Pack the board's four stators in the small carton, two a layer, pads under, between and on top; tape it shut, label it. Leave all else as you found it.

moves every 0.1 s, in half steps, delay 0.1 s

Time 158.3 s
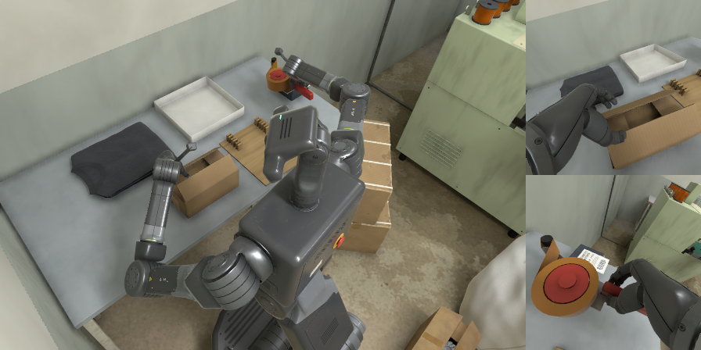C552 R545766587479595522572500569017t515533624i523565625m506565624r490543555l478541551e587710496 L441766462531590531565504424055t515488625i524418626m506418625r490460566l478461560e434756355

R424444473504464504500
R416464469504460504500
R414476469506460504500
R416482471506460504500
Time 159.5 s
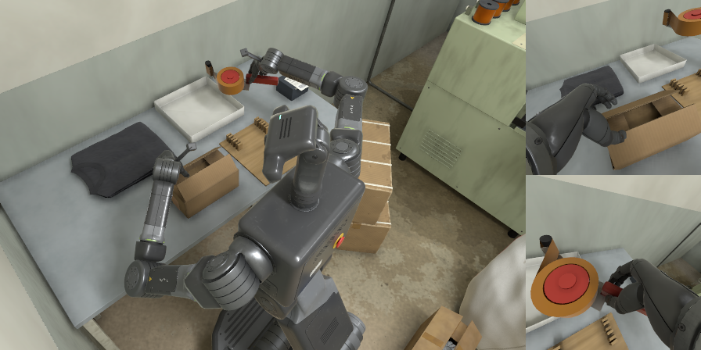C552 R496752570464593507501494600017t514533624i523565625m506565624r490543555l478541551e579709498 L441766462531590531565504424055t515488625i524418626m506418625r490460566l478461560e434755355

R422482473504464504500
R438484476502470504500
R456486482502478502500
R478490488
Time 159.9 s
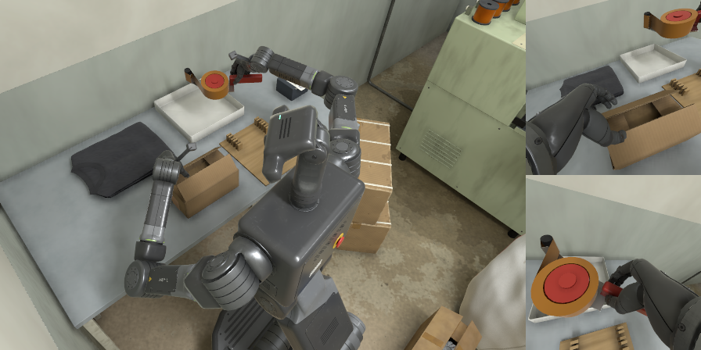C552 R481749565463593499478492597017t515534624i523566625m506565624r490543555l478541551e572710499 L441766462531590531565504425055t515488625i524418626m506418625r490460566l478461560e434755355

hold
R502494496500500504500
hold
hold
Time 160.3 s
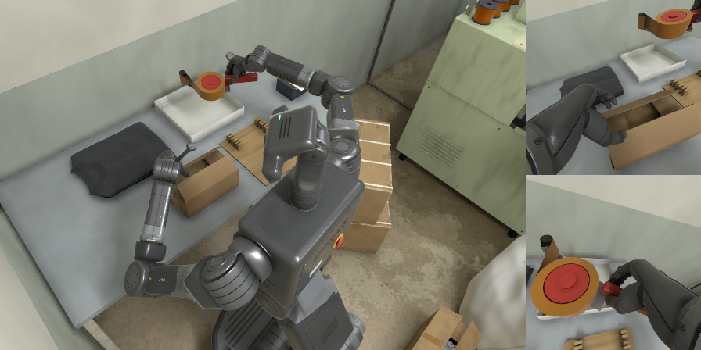C552 R479749564463593499475491596017t515534624i523566625m506565625r490543555l478541551e572710499 L441766462531590531565504424055t515488625i524418626m506418625r490460566l478461560e434755355

hold
R500494496498500502500
hold
Re498516498
Re496530496
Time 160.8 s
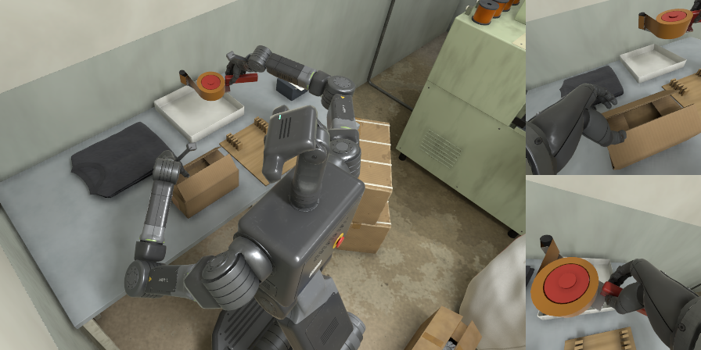C552 R479749564462593499475491596017t515534624i523566625m506565625r490543555l478541551e572711499 L441766462531590531565504424055t515488625i524418626m506418625r490460566l478461560e434755355

Re490540496
Re488544494
Re486542494
Re484544492
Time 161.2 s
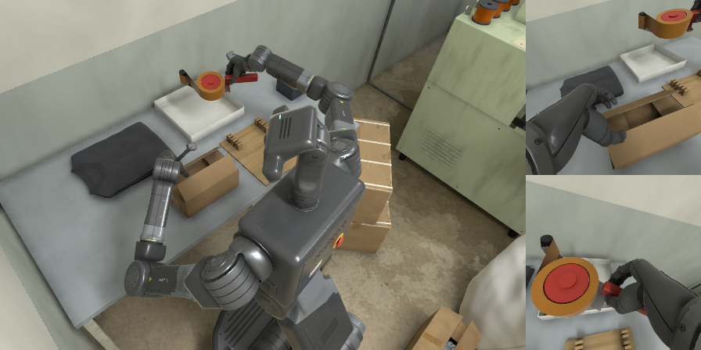C552 R479749564463593498475492596017t515534624i523566625m506565625r490543555l478541551e570719498 L441766462531590531565504425055t515488625i524418626m506418625r490460566l478461560e434755355

Re480546490
Rt505529487m499492497e476548488
Re474546486
Re470544486
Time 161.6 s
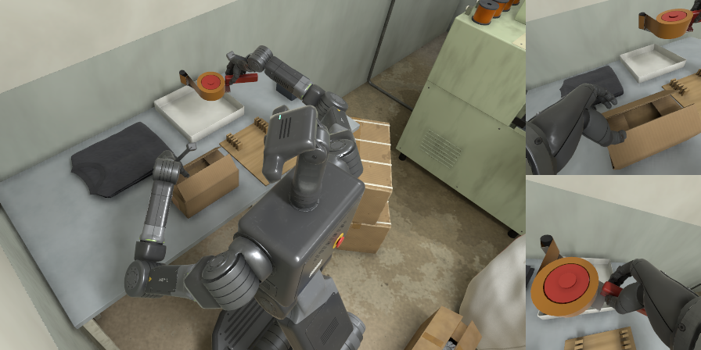C552 R479749564463593498475491596017t515534624i523566625m506565625r490543555l478541551e565728496 L441766462531590531565504425055t515488625i524418626m506418625r490460566l478461560e434755355

Re466544484
Re462544482
Re458542480
Re454538478
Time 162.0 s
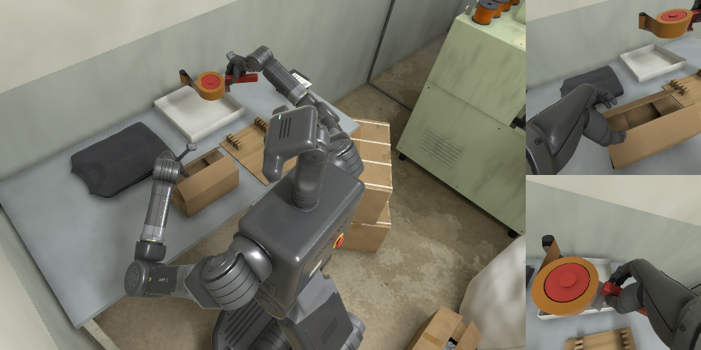C552 R479749564462593498475491596017t515534624i523566625m505565625r490543555l478541551e558737492 L441766462531590531565504425055t515488625i524418626m506418625r490460566l478461560e434755355

Re450534478
Re446532476
Re444528474
Re446520476
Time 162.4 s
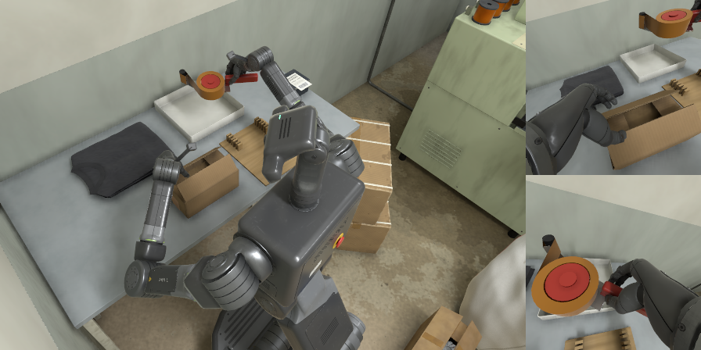C552 R479749564462593498475492596017t515534624i523566625m505565625r490543555l478541551e548744487 L441767462531590531565504425055t515488625i524418626m506418625r490460566l478461560e434756355

hold
Ri499488496m500493498
Re492500498
hold
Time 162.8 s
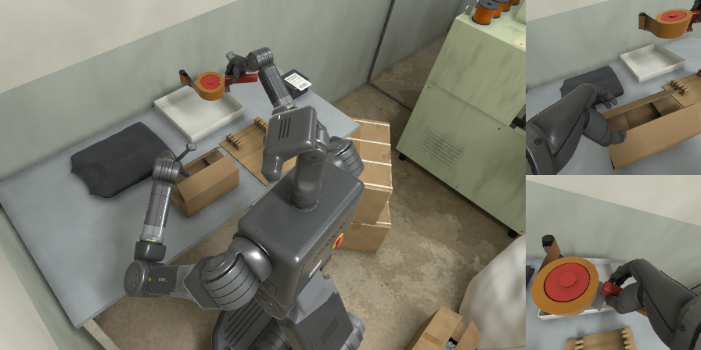C552 R479749564462593498475491596017t515534624i523566625m505565625r490543555l478541551e544745485 L441766462531590531565504424055t515488625i524418626m506418625r490460566l478461560e434755355

hold
hold
B499505505
B496517519
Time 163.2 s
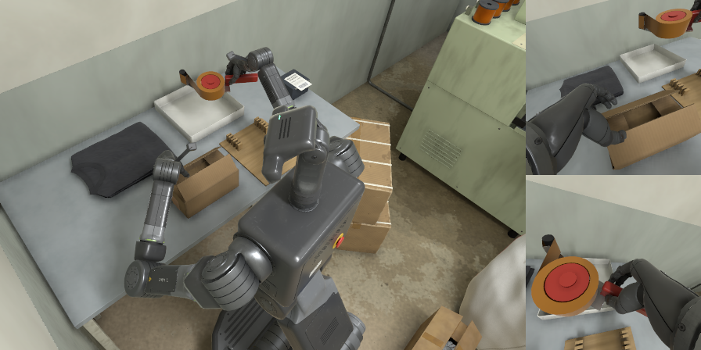C552 R479749564462593498475491596017t515534624i523566625m505565625r490543555l478541551e543745485 L441766462531590531565504425055t515488625i524418626m506418625r490460566l478461560e434755354

B491532537
B486544550
B484550556
B486547552
